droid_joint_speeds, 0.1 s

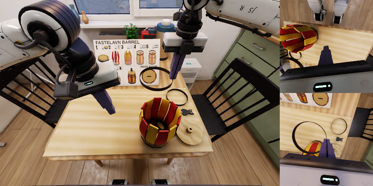R joints 104 30 -90 85 -79 97 54, 506 -144 245, 1 1 -100, 3 -100 -1, 3. L joints 88 39 -70 125 -81 98 -76, 346 99 226, 2 -14 -99, -30 94 -15, 0. Torso joints 322. Base. Head 0 49. Camera 148 0 538, 66 0 -75, 0 -100 0

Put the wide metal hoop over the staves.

[0.00, 0.41, 0.12, 0.81, 0.18, -0.04, 0.43, 1.00, 0.00, -0.31, 0.03, -0.11, -0.01, -0.05, -0.47, 1.00, 0.000, 0.000, 0.000, 0.00, 0.00, 0.00]
